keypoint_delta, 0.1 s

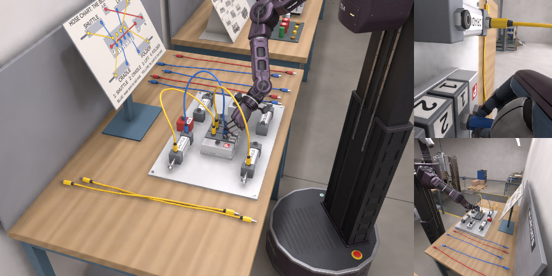R 62 903 1119, -73 68 0, -5 -6 -100, 1, tips 8 30 103, 13 51 105, 6 37 54, -8 35 48, -18 35 44. Base. Camera 1839, 0 64 77, 100 1 0

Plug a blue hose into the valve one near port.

R498501500502502510501501491t505491502i500506500m499500508r500499506l500499503 B500500500
